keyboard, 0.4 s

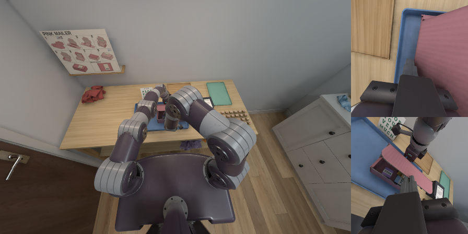R -35 682 464, -5 60 80, 55 -65 52, 4. L -50 808 639, 25 95 20, 6 19 -98, 0. Base. Camera 1680, 0 85 52, 100 0 0

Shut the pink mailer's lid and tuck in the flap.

R> f48 k1 z3 L> s1 i2
